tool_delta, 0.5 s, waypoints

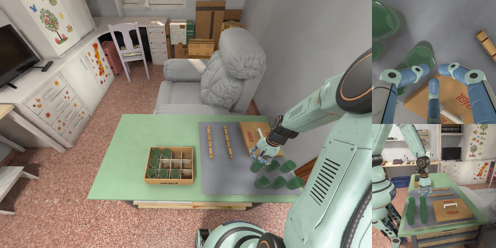R 373 660 324, -1 100 0, -25 0 97, 17, tips 0 -17 146, 15 8 146, -14 8 146. Base. Camera 1567, 0 77 64, 100 0 0

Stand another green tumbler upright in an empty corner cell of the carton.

R499498511500499500499t500500500i500500500m500500500 B500500500
